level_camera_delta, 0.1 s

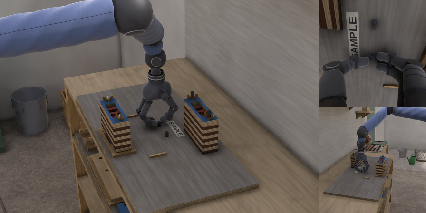R -34 994 1746, 0 100 1, -94 1 -35, 16, tips 0 -20 159, 15 18 160, -15 19 161. Base. Camera 1025, -1 47 88, 100 3 0

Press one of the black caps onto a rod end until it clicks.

R500500500500500500494t500505500i500495500m500494499 B500500500
